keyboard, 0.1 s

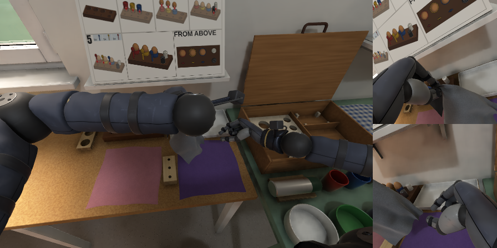R 133 458 384, -83 55 2, -4 -9 100, 4, tips 15 33 124, 15 60 125, 6 44 74, -10 40 66, -22 40 59. L -19 332 368, -5 93 35, 35 35 -87, 0, tips 14 -40 125, 16 -53 126, 6 -45 63, -10 -43 56, -22 -42 51. Base. Head -12 46. Camera 615, 0 72 69, 100 0 0

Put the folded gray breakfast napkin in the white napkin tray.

R> a5 w1 j1 little 1 -1 1 L> s1 q1
